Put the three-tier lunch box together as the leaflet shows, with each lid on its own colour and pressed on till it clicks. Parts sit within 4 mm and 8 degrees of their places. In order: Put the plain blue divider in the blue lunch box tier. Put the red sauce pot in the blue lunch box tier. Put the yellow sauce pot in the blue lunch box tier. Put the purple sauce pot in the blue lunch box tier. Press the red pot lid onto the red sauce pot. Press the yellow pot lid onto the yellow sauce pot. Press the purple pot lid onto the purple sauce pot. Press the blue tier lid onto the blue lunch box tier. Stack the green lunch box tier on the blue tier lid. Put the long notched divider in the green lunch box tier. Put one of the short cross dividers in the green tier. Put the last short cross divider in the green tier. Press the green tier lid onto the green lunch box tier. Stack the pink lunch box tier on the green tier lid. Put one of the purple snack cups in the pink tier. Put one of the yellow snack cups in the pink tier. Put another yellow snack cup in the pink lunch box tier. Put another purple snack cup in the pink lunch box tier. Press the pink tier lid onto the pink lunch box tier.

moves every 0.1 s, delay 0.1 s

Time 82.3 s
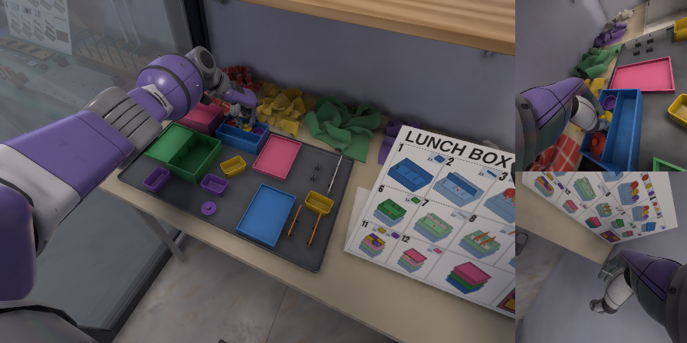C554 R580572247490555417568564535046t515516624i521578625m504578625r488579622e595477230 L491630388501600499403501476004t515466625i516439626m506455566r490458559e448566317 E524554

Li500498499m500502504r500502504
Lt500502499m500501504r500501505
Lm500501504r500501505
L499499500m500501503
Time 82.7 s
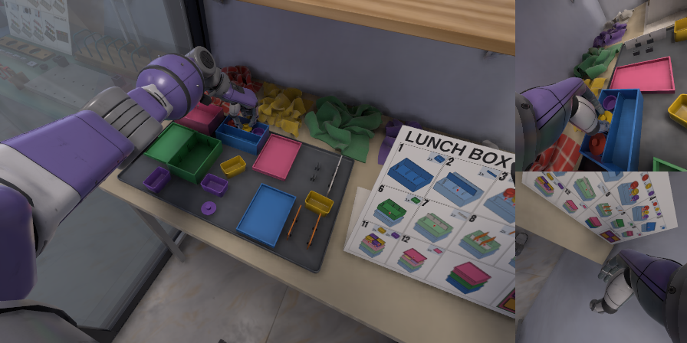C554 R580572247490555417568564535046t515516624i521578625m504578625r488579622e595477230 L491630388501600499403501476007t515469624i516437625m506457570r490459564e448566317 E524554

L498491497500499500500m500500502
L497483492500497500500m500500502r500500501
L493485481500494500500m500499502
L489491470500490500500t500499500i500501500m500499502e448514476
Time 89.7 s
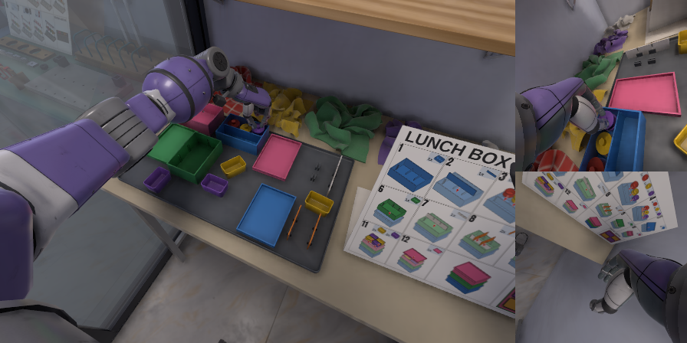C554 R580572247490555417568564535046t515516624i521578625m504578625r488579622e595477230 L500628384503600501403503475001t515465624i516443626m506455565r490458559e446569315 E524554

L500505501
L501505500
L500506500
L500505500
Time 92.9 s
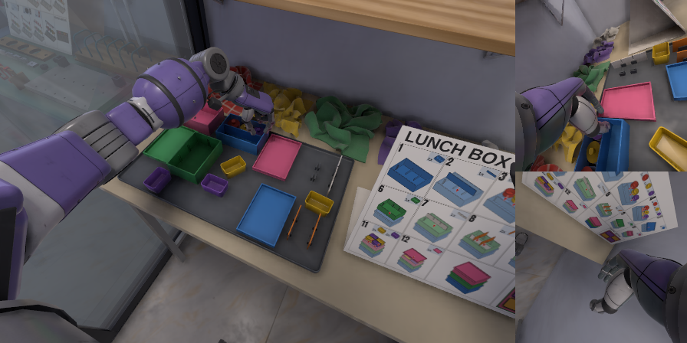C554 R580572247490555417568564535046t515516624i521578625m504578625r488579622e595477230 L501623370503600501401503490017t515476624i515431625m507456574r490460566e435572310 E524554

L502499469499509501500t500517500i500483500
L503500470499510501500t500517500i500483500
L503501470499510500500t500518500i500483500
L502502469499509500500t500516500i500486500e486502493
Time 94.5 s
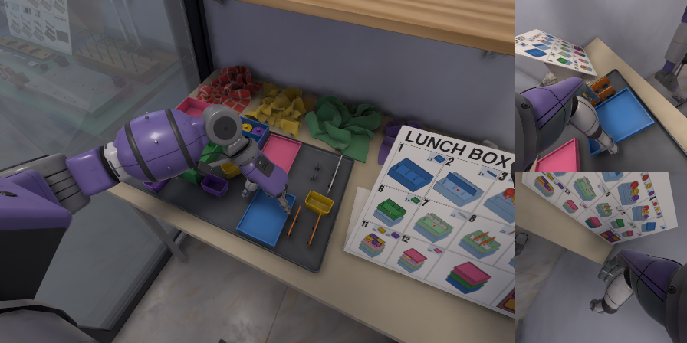C554 R580572247490555417568564535046t515516624i521578625m504578625r488579622e595477230 L504630318500600500410500544066t515508624i515398625m507456574r490460566e419579297 E524554

hold
hold
hold
L502504503t500504499i500496499
L503507505
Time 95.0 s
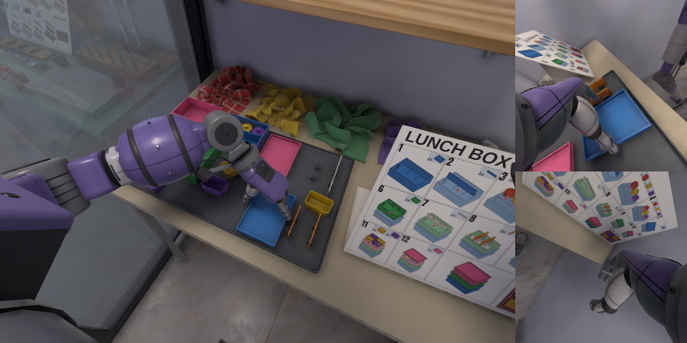C554 R580572247490555417568564535046t515516624i521578625m504578625r488579622e595477230 L505631317500600500410500544066t515508624i515398625m507456574r490460566e420580297 E524554

L502510504
L501511501501501500500
L500511500t500501500
L500510500
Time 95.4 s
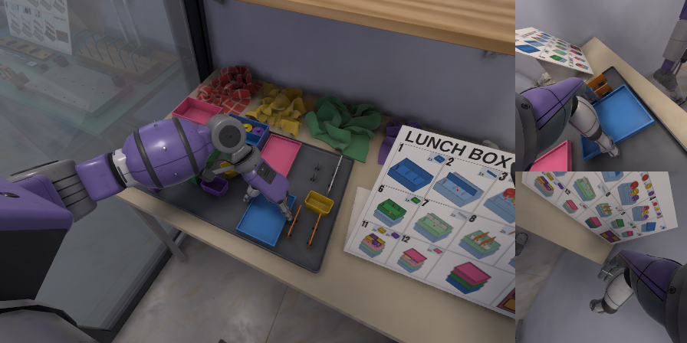C554 R580572247490555417568564535046t515516624i521578625m504578625r488579622e595477230 L505635319500600500411500545071t515512623i515396624m507456574r490460566e422581297 E524554

L500506500
Li500498499
hold
Lt500493501i500501500
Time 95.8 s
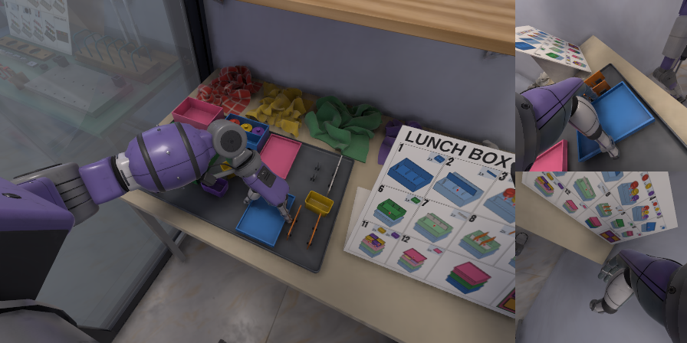C554 R580572247490555417568564535046t515516624i521578625m504578625r488579622e595477230 L505637319500600500411500545072t515513623i515396624m507456574r490460566e422582296 E524554

Lt500495501
Lt500488504i500510503m500500499r500500499
Lt500477505i500522504m500500497r500500497
Lt501467505i501531504
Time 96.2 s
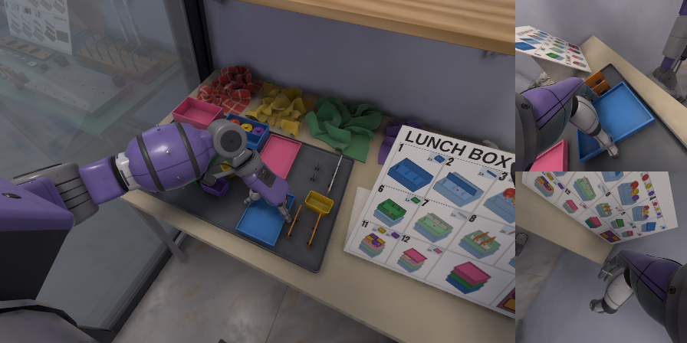C554 R580572247490555417568564535046t515516624i521578625m504578625r488579622e595477230 L505637319500600500411500545068t515511623i515398625m507456573r490460564e422582297 E524554

Lm500500497r500500497
Lt501467503i501531503m500500497r500500497
Lm500500497
Lm500500497r500500497
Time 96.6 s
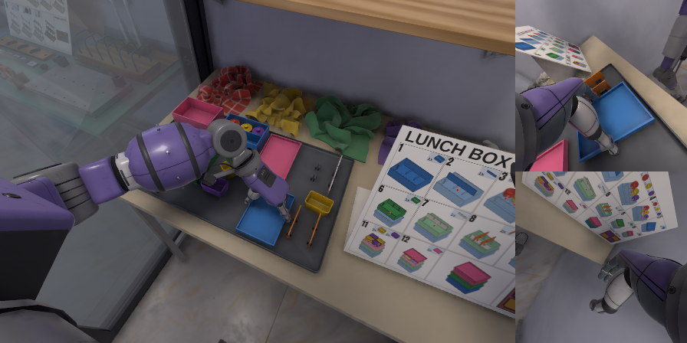C554 R580572247490555417568564535046t515516624i521578625m504578625r488579622e595477230 L505637319500600500411500545066t515509624i515399625m507456569r490460561e422582297 E524554

hold
Lm500500497r500499497
L500496501500499501500
L499487504500497501500m500500497
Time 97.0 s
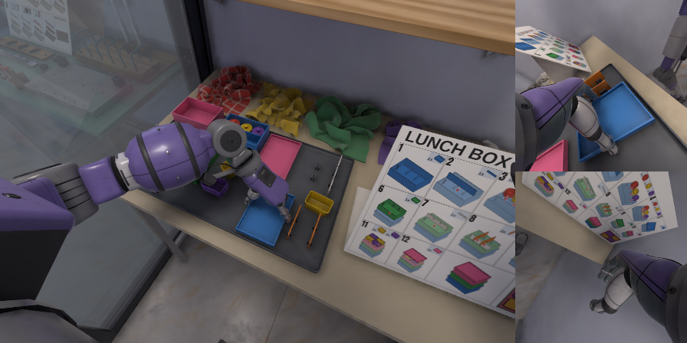C554 R580572247490555417568564535046t515516624i521578625m504578625r488579622e595477230 L505636319500600500410500544066t515509624i515399625m507456565r490459557e422582297 E524554

L497481510500493500500m500499498r500499499
L495481518500487499500
L493484524500484500500
L492487526500483500500m500500499r499498499
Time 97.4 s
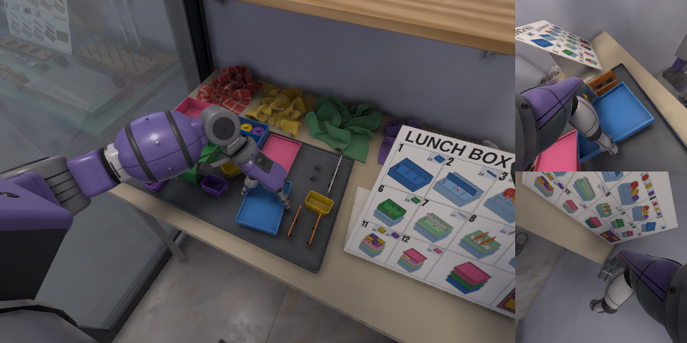C554 R580572247490555417568564535046t515516624i521578625m504578625r488579622e595477230 L503629326500600500404499528067t515509624i515399625m507455563r490458556e419578298 E524554

L493489526500482500500
L493490525500482500500
L492490525500483500500
L493491525500483500500
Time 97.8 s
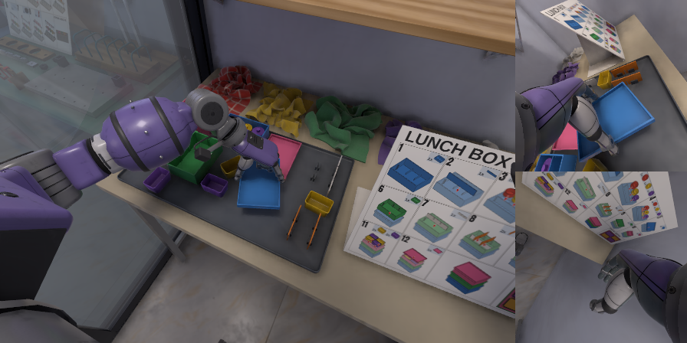C554 R580572247490555417568564535046t515516624i521578625m504578625r488579622e595477230 L500624338500600500400500501067t515509624i515399625m507455562r489456555e416576298 E524554

L493492525501482500500
L492493525501482500500
L492493525500483500500
L492492526500483500500
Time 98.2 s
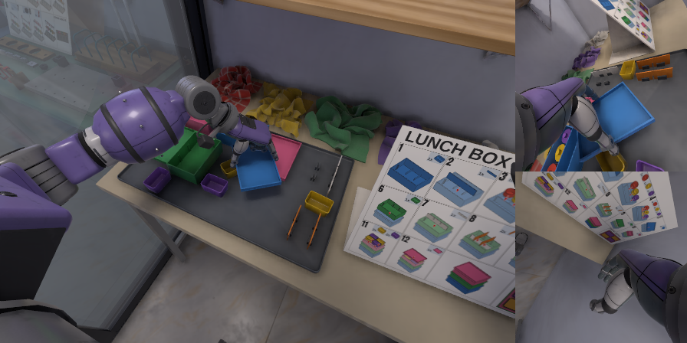C554 R580572247490555417568564535046t515516624i521578625m504578625r488579622e595477230 L497621349500600500403500475067t515509624i515399625m507455562r489456555e416575299 E524554

L493493526501482500500
L493493525501482500500
L493493525501482500500
L493494525500483500500
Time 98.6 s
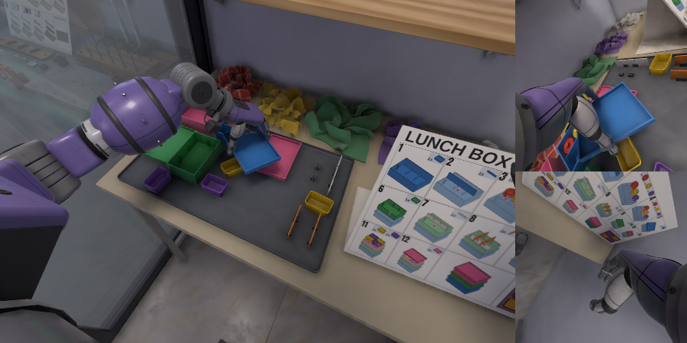C554 R580572247490555417568564535046t515516624i521578625m504578625r488579622e595477230 L493617360500600500414500449067t515509624i515399625m507455562r489456555e417574300 E524554

L493495525500483500500
L493494525501483500500
L493495525501483501500
L492496526500482501500
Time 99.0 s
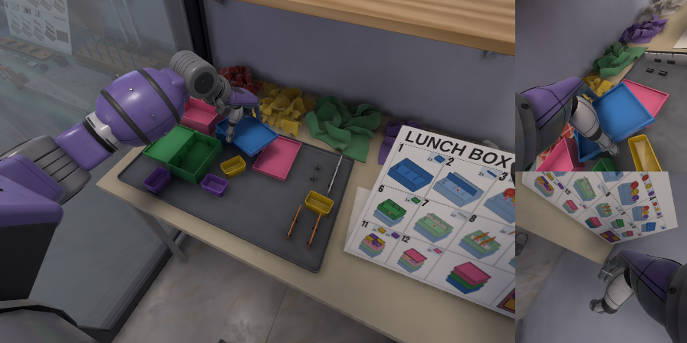C554 R580572247490555417568564535046t515516624i521578625m504578625r488579622e595477230 L490615372499600500431500428067t515509624i515399625m507455562r489456555e421575303 E524554

L493497525500483500500
L493499524501483500500
L494503520501486500500
L496506515500490500500
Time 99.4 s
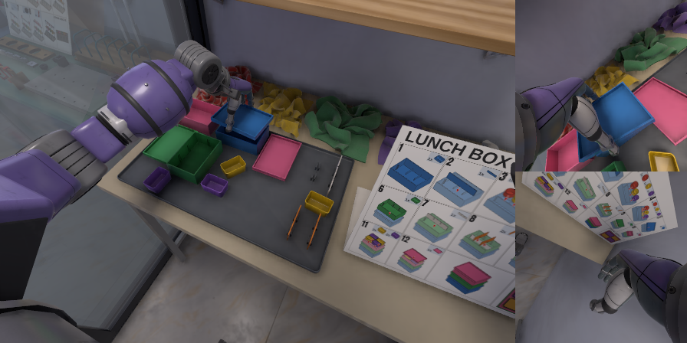C554 R580572247490555417568564535046t515516624i521578625m504578625r488579622e595477230 L487615382500600500450500413067t515509624i515399625m507455562r489456555e426575305 E524554

L498506509500494501500
hold
L500501500501499500500
hold
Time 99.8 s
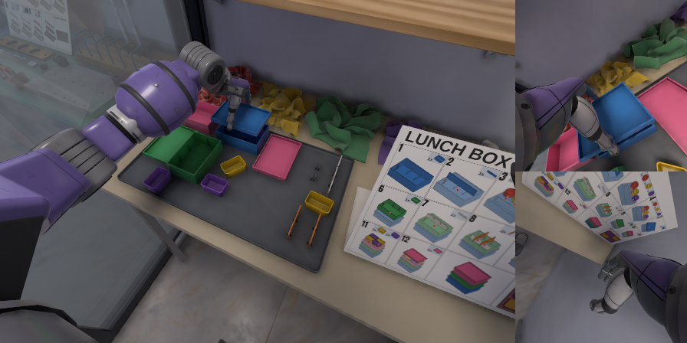C554 R580572247490555417568564535046t515516624i521578625m504578625r488579622e595477230 L487617384499600500456500410067t515509624i515399625m507455562r489456555e428575306 E524554

L499500500
hold
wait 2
L499500500t499468503
hold
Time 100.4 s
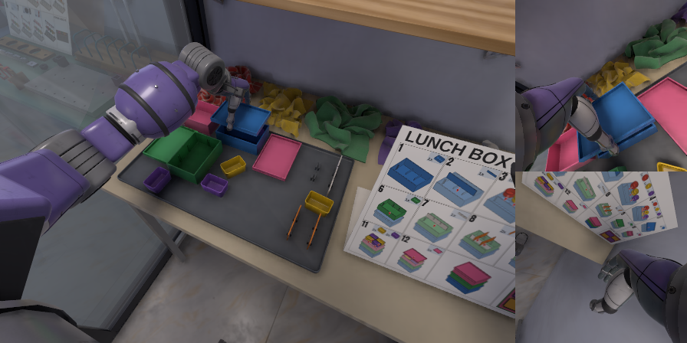C554 R580572247490555417568564535046t515516624i521578625m504578625r488579622e595477230 L487617384499600500456500410067t515509624i515399625m507455562r489456555e428575306 E524554

hold
hold
L502503500t501468503
L503506500500500499500
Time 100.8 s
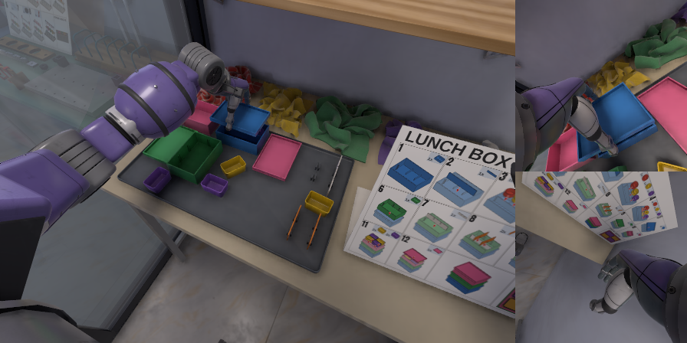C554 R580572247490555417568564535046t515516624i521578625m504578625r488579622e595477230 L487617384499600500456500410067t514509624i515399625m507455562r489456555e428576305 E524554

L502511500
L500515500
L500516500t502468503i501531503
L500514500
